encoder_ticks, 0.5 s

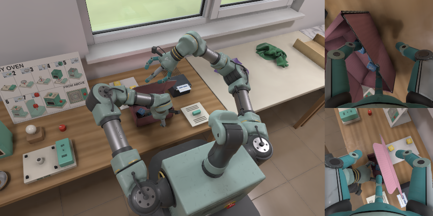R joints 95 27 -60 93 -112 98 -91, 541 -6 304, 21 61 -76, 69 -64 -33, 86, tips 0 -51 147, 44 26 147, -44 26 147. L joints 108 10 -116 112 -126 72 -89, 486 -26 52, 36 -11 -93, -93 -7 -36, 87, tips 0 51 146, 44 -26 147, -44 -26 147. Torso joints 269. Base. Camera -146 282 975, 56 -29 -77, -40 -92 6
3129,2353,1364,3106,776,3161,1013,86,0,-51,147,44,26,147,-44,26,147,3279,2157,729,3320,617,2866,1033,87,0,51,146,44,-26,147,-44,-26,147,269,0,0,2048

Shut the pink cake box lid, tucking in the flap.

3108,2359,1361,3130,768,3144,1027,87,0,-52,147,45,26,146,-44,26,147,3281,2157,729,3337,609,2872,1048,87,0,51,146,45,-26,146,-44,-26,147,269,0,0,2048
